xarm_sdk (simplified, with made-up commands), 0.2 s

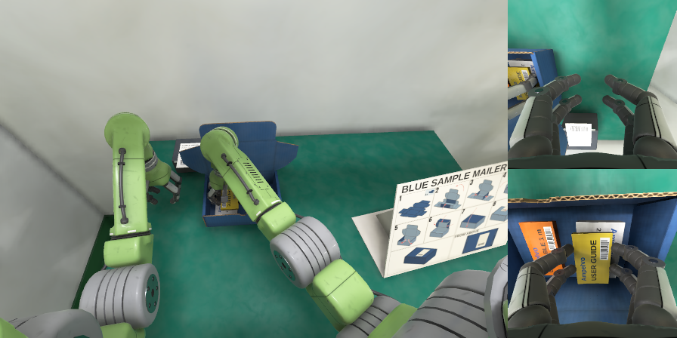R 502 55 52, 0 -1 -100, -1 100 -1, 54, tips 18 -34 147, 18 36 147, -18 35 146, -18 -35 146. L 472 238 133, 0 0 -100, 0 100 0, 34, tips 19 25 147, 18 -25 147, -18 -25 147, -18 25 147. Base. Camera 108 -3 726, 60 -3 -80, -5 -100 0
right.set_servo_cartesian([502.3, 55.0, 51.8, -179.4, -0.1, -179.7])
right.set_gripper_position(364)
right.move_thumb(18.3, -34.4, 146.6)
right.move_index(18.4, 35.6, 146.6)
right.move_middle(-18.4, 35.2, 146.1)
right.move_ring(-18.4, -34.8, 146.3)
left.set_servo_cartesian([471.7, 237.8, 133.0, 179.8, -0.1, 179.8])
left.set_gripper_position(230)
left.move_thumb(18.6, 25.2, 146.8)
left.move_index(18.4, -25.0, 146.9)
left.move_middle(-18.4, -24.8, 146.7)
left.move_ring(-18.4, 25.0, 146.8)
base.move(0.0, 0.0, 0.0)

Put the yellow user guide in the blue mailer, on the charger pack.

right.set_servo_cartesian([502.1, 54.8, 47.1, -179.4, 0.0, -179.6])
right.set_gripper_position(264)
right.move_thumb(18.3, -33.4, 146.6)
right.move_index(18.4, 34.6, 146.6)
right.move_middle(-18.4, 34.2, 146.1)
right.move_ring(-18.4, -33.8, 146.3)
left.set_servo_cartesian([471.7, 238.2, 132.9, 179.7, -0.1, 179.8])
left.set_gripper_position(231)
left.move_index(18.4, -25.1, 146.9)
left.move_middle(-18.4, -24.9, 146.7)
left.move_ring(-18.4, 25.1, 146.8)
